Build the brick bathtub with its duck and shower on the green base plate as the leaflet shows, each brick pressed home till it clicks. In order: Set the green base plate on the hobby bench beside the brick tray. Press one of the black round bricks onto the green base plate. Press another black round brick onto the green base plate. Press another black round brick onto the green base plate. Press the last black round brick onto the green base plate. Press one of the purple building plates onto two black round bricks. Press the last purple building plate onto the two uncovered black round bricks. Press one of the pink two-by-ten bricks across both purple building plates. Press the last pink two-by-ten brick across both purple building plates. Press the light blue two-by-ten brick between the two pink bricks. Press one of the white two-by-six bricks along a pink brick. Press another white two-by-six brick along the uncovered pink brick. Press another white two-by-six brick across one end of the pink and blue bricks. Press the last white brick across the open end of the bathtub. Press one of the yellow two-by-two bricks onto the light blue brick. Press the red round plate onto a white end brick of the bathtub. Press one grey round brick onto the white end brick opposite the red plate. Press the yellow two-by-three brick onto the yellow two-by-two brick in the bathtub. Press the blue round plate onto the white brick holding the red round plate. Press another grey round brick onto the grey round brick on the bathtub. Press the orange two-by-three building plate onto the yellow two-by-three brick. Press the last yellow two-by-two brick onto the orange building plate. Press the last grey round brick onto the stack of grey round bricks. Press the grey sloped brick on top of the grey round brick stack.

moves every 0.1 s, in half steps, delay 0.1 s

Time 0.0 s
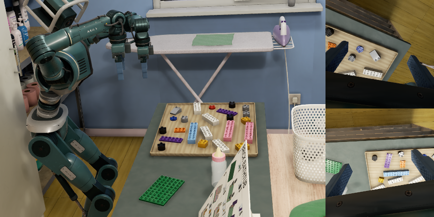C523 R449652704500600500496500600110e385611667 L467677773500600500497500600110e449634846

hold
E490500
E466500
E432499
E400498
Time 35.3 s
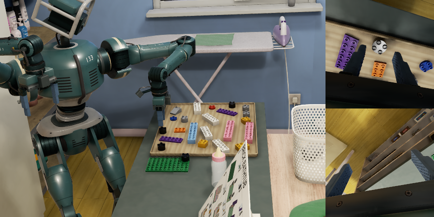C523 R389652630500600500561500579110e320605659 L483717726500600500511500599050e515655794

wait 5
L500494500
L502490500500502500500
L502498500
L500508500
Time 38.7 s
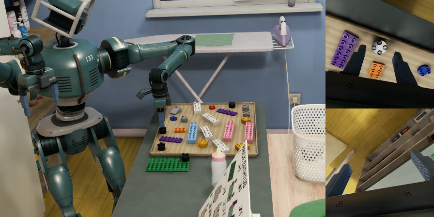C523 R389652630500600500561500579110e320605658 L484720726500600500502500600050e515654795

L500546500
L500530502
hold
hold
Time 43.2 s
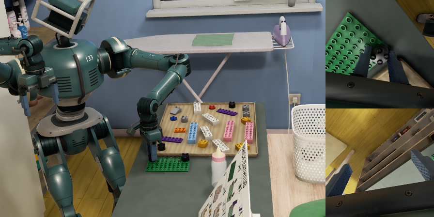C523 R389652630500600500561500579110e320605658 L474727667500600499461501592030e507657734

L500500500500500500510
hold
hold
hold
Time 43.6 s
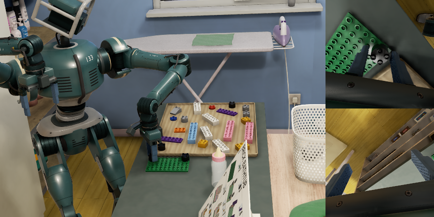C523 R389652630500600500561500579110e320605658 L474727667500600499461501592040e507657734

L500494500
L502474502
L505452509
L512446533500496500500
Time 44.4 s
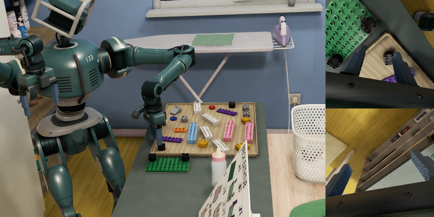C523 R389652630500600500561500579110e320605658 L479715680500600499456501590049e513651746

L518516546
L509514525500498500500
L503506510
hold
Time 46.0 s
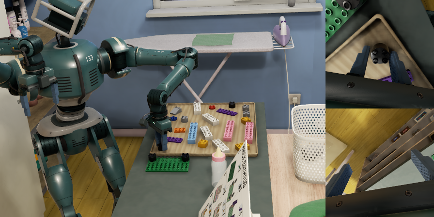C523 R389652630500600500561500579110e320605658 L483727689501600499449501586032e516657756

hold
hold
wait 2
L500482498500498500500e499486496
L497464492500496500500e497478492
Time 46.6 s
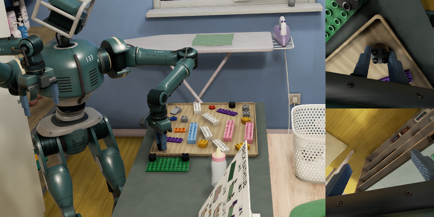C523 R389652630500600500561500579110e320605658 L482727689501600500449501586030e516657756

L492456473500486500500
L485462450500476500500
L480476422500462500500
L473492403500452500500
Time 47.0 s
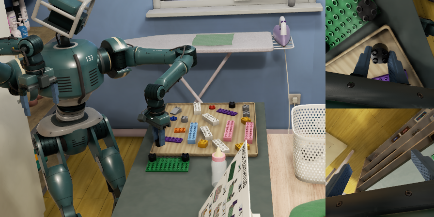C523 R389652630500600500561500579110e320605658 L480719682501600500439501579030e514653751

L470500395498446500500
L470502397498446498500
L476506412498454498500
L481514432498466500500
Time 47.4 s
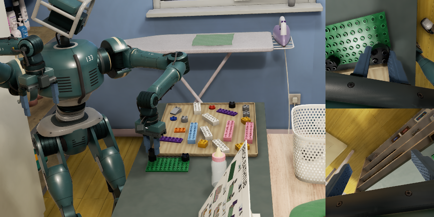C523 R389652630500600500561500579110e320605658 L474718660501600500414501550030e505654731

L488522455498478500500
L495526474498488500500
L499520490
L500508498500498500500
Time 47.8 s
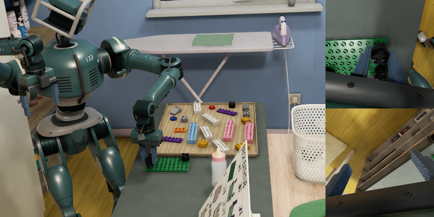C523 R389652630500600500561500579110e320605658 L472723652500600499407501537030e499656723

L500500500
hold
hold
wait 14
L500506500
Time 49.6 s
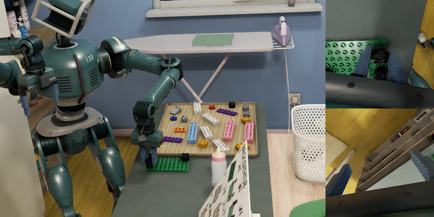C523 R389652630500600500561500579110e320605658 L472723652501600500407501537030e498657722

L502512500
L502514500500502500500
L500512500
L500516502
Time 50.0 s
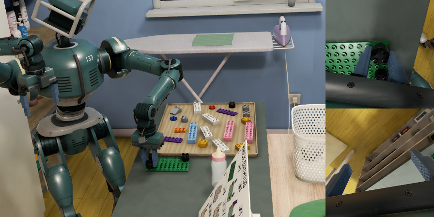C523 R389652630500600500561500579110e320605658 L472725652500600499407501538030e498658722

L500520502
L503522504502500500500
L503526504
hold
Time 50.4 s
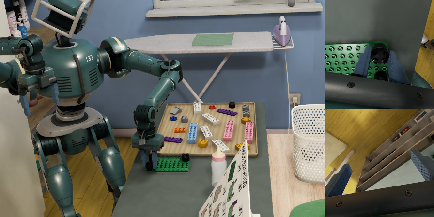C523 R389652630500600500561500579110e320605658 L472727652501600499407501538030e498659722

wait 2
L500512502
L500502502500500500500
L500500500
L500500500500500500510
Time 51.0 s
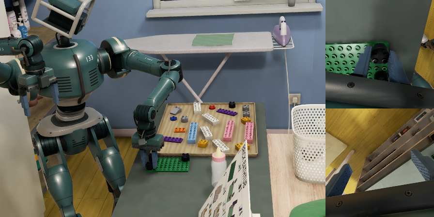C523 R389652630500600500561500579110e320605658 L472727652501600499407501538030e498659722

hold
hold
hold
L500496500
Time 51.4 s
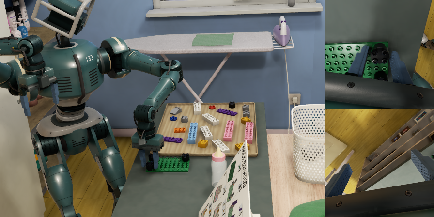C523 R389652630500600500561500579110e320605658 L472727652501600499407501538040e498659722

L502474502
L505452507
L522446531
L540454557500500500509e544470559
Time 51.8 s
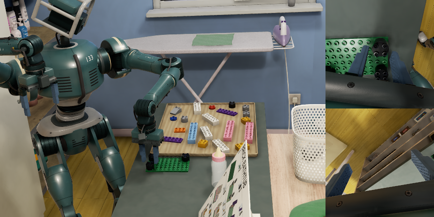C523 R389652630500600500561500579110e320605658 L473721653501600499407501538040e499656723

L559472583e555478583
L569490598e555486598
L573500607
L573498607
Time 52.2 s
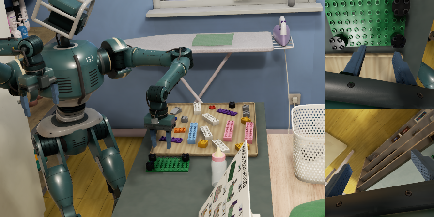C523 R389652630500600500561500579110e320605659 L486716671501600499407501538049e510652739

L575498607
L574498605
L574498605
L574498605e503502615
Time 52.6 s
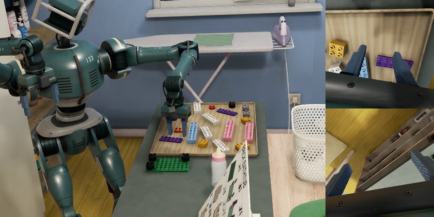C523 R389652630500600500561500579110e320606659 L501715693501600499407501538049e517652765

L574498605e494502610
L572500605e484504611
L573500607e477508604
L574498605502500502500
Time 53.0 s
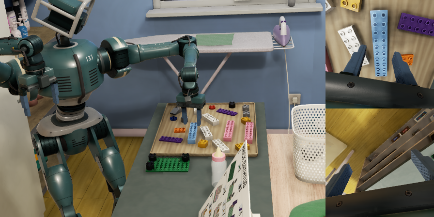C523 R389652630500600500561500579110e320605658 L517715716501600499407501538049e516653789

L574498605
L575498607
L575498607500502500500
L574498605
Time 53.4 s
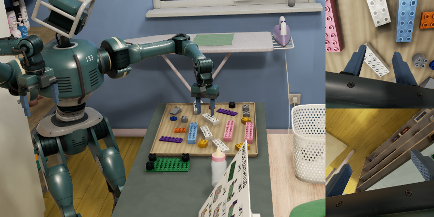C523 R389652630500600500561500579110e320605659 L533714738500600500407500538049e510655808

L574498605
L574498605
L574498605
L572500603e481508521
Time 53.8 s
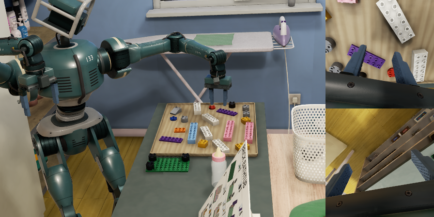C523 R389652630500600500561500579110e320605658 L549714760500600499408500539049e503656819

L565500592
L555502577
L542510557
L530518540
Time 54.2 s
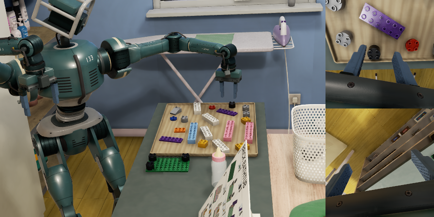C523 R389652630500600500561500579110e320605659 L562714779500600500408500539049e500657823

L515516520
L505506507
hold
hold
hold
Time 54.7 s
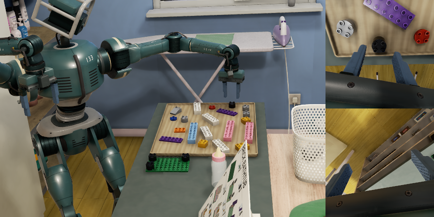C523 R389652630500600500561500579110e320605659 L565716783500600500408500539049e501657822

hold
L502520500500502500500
L502538500
L502544500
L500538500
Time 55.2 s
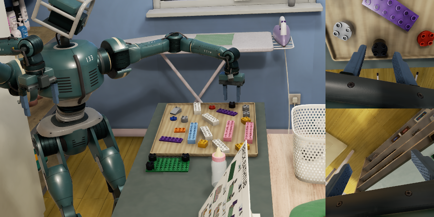C523 R389652630500600500561500579110e320605659 L565721783500600500408500540049e501657822

L500524500
hold
hold
L500500500500502498469
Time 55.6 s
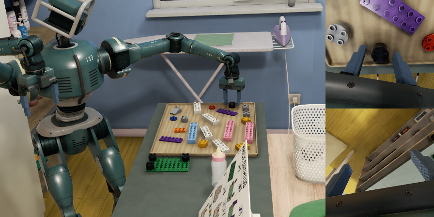C523 R389652630500600500561500579110e320605659 L566726783500600500408500540049e502657821

hold
L498500500502500500500
hold
hold
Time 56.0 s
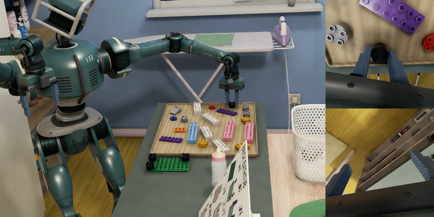C523 R389652630500600500561500579110e320605659 L565726783501600501408500540031e501657821

hold
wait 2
L500478498
L497456490
L486450468
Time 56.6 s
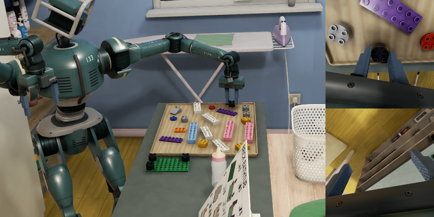C523 R389652630500600500561500579110e320605659 L565723782500600501408500540030e501657821

L474460441
L460478409
L451494387
L445500378
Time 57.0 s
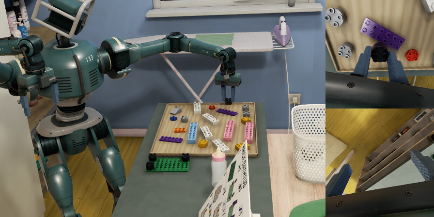C523 R389652630500600500561500579110e320605659 L559716768501600501408500540030e502656820

L443502376
L443502376498498500500
L445502376e533494433
Re498496500 L445502378e534488423
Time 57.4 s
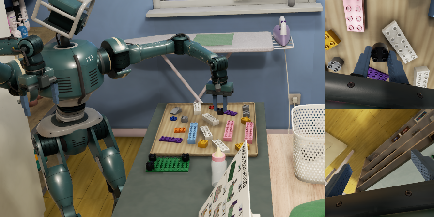C523 R389652630500600500561500579110e320605659 L547716742501600500408501539030e509656810

L445502378e531486411
L445500376
L445500376
L445500378
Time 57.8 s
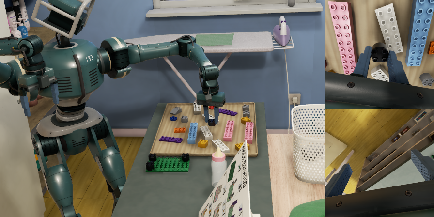C523 R389652630500600500561500579110e320605659 L535716716501600500408500539030e516653792

L445502378
L445502376500498498500
L445502376e490496378
L445502376e479494384
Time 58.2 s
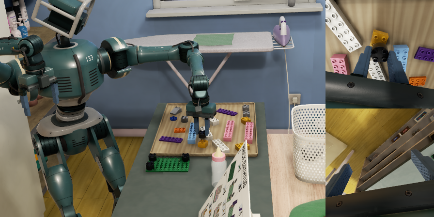C523 R389652630500600500561500579110e320605659 L523717690501600501408501538030e518653768

L445500376
L445500376
L446500380
L452508397
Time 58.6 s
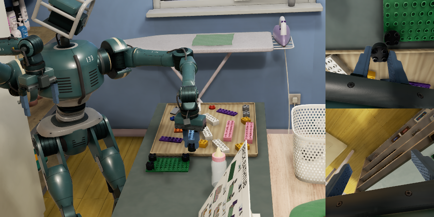C523 R389652630500600500561500579110e320605659 L511717664501600501408501538030e511653742

L463512420
L477522449
L490528469
L496522486
